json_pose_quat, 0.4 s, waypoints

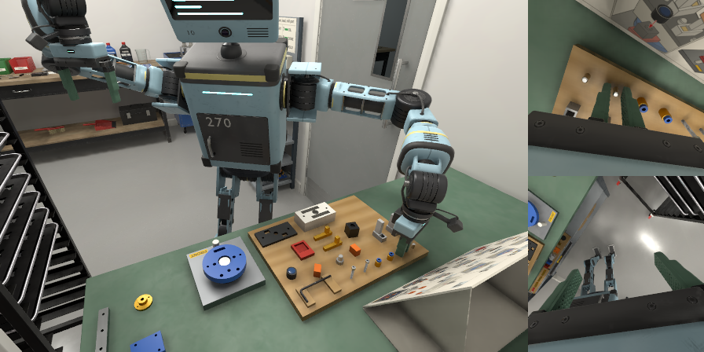R 410 -257 410, 0 0 -100, 0 -100 0, 110. L 413 564 33, 0 0 -100, 80 -60 0, 17. Base. Camera 1008 296 603, -83 -16 -53, -19 98 0
{"right": {"position": [0.410, -0.257, 0.410], "rotation": [0.001, -1.000, 0.000, -0.001], "gripper": 0.110}, "left": {"position": [0.413, 0.564, 0.033], "rotation": [0.002, -0.896, -0.445, 0.001], "gripper": 0.017}, "base": [0.000, 0.000, 0.000]}

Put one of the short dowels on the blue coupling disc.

{"left": {"position": [0.413, 0.564, 0.034], "rotation": [0.001, -0.896, -0.445, 0.001], "gripper": 0.000}}
